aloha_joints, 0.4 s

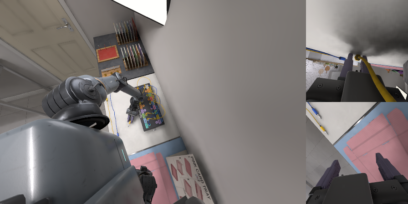R joints -48 14 -32 132 -20 -90 -1, 39 -54 228, -22 17 -96, 78 -57 -28, 94. L joints 20 41 -87 48 -61 28 127, 77 325 18, -56 -55 -62, 70 -72 0, 23. Torso joints 706. Head 64 68. Camera 185 51 994, 16 34 -93, 90 -44 0
[0.356, 0.724, -1.526, 0.843, -1.073, 0.494, 2.219, 0.24, -0.839, 0.244, -0.564, 2.302, -0.354, -1.568, -0.018, 1.00, 0.706, 1.117, 1.187]

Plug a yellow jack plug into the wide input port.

[0.354, 0.722, -1.527, 0.841, -1.072, 0.494, 2.220, 0.01, -0.840, 0.245, -0.565, 2.303, -0.354, -1.568, -0.017, 1.00, 0.705, 1.116, 1.187]
